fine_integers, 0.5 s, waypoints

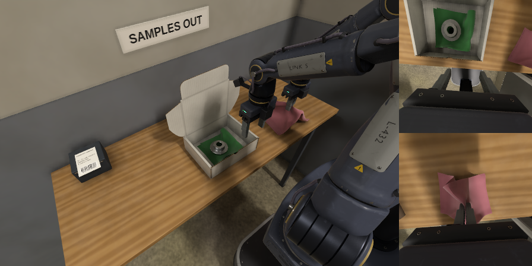R 434 -247 82, 1 0 -100, -3 -100 0, 3. L 380 50 171, 0 0 -100, 0 -100 0, 68. Base. Camera 89 444 650, 59 -36 -73, -57 -82 -5
43371,-24744,8198,-31399,547,-136,324,37976,5011,17148,31408,-28,29,6822,0,0,0

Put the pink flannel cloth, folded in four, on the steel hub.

48286,-18800,24021,-31483,14,-51,402,37988,5024,17131,31405,-27,36,6822,-5,-6,-1
